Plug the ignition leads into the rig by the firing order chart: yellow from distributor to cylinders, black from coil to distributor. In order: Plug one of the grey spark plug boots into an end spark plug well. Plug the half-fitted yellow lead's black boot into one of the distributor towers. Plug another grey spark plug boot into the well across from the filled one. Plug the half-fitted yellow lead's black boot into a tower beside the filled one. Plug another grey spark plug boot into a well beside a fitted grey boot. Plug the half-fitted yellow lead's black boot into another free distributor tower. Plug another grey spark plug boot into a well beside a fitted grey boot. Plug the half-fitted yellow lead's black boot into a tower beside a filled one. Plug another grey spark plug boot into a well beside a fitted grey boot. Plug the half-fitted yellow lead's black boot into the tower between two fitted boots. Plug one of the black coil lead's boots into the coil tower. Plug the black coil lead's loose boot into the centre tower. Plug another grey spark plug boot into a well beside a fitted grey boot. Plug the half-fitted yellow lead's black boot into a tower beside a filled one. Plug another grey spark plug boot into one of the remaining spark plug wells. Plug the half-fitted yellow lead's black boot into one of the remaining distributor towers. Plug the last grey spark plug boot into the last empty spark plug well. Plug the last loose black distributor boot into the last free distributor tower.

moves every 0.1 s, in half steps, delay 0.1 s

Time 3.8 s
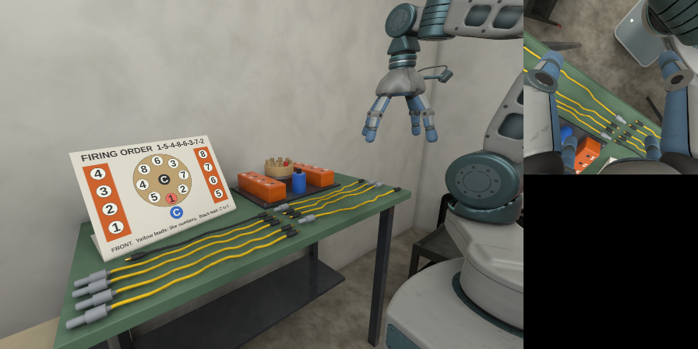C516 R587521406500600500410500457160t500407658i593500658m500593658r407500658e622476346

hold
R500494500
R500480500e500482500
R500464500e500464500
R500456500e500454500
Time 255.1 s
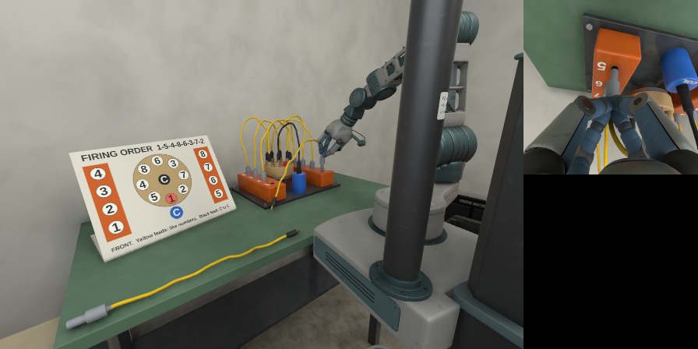C516 R566550495464580548407463492000t500494659i510500659m500512658r488500658e609464404

R501520498
R500518500
R500518500
R500522500
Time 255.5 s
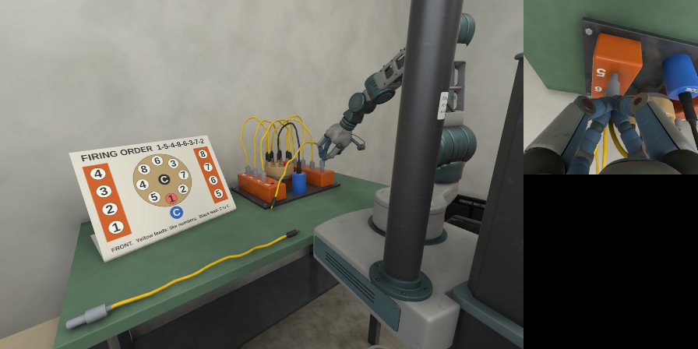C516 R565553495465580549407464492000t500494659i509500659m500512658r488500658e608464405

R500528500
R500526500r547500455
R501532498
R500540500
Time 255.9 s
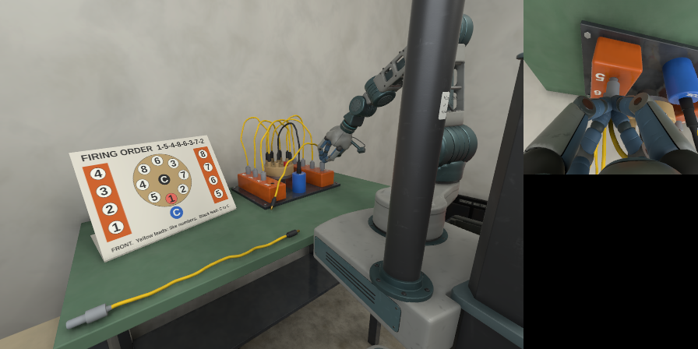C516 R566555495464579550407464491000t500494659i509500659m500511657r489500657e608464407

R499542502
R500530500
hold
hold
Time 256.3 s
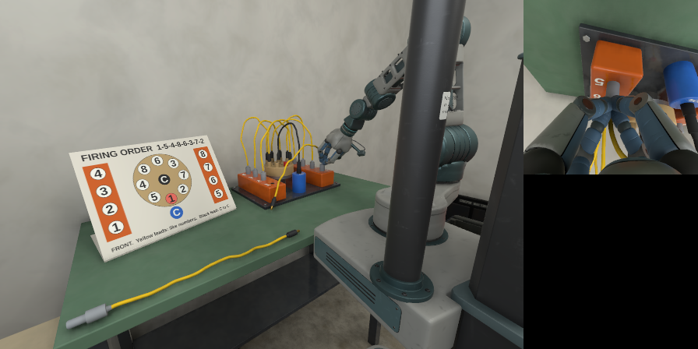C516 R566558495464579550407463491000t500494659i509500659m500511657r489500657e608464408

R500516500498500499500t500537469i451500452m500454456r546500456
R500502500500500500500t500527479i462500467m500464470r536500470
R500500500t500503494i487500489m500487490r512500490
Rt500485500i508500498m500506499r493500499
Rt500485499i510500499m500509500r490500500
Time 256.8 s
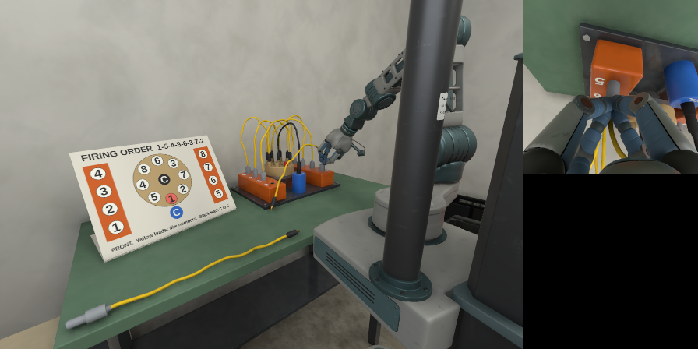C516 R566557495464578550407463491000t500493658i510500658m500512657r489500657e608464407

R502496496t500488500i509500500m500509501r489500501
R507480490m500507501r492500501
R514466478m500504501r496500501
R518456466m500499500r501500500
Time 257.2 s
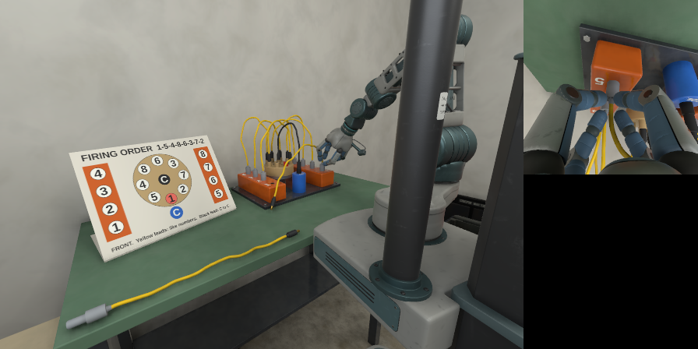C516 R566556494464579550407463491023t500479657i519500657m500521657r478500657e608464405

R513454458497502501500
R487466437490510507500
R454480417481520513500
R427492405470530517500e527506460
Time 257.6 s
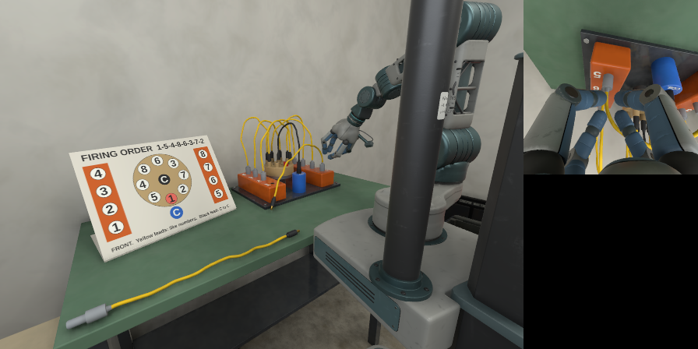C516 R568548485464579549408461495023t500479657i520500657m500521657r479500657e612463392

R414498404464538521500e530504487
R407504405461542522500
R399506408460542521500
R393510416459544518500
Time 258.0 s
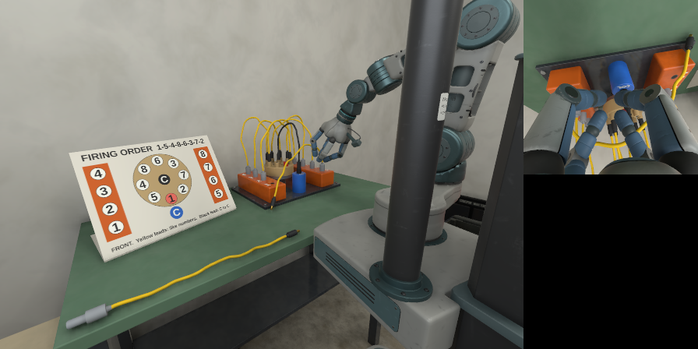C516 R551547464464584540417451528022t500479657i520500657m500521657r479500657e618464388

R395512423459544517500
R399514436465540515500
R410514452471532511500
R428512469481522507500
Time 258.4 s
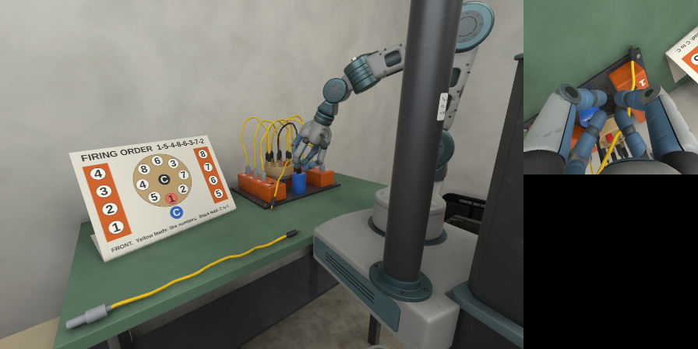C516 R529549448464589527438456564022t500479657i520500657m500521657r479500657e612464399

R448510483489512504500
R473506492
hold
hold
